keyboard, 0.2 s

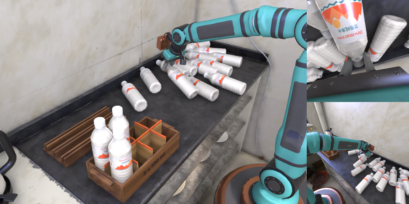R 78 581 1206, -28 89 36, -80 0 -61, 31. Camera 676, 0 55 83, 100 -1 0

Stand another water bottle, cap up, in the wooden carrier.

> d18 r36 s23 x4
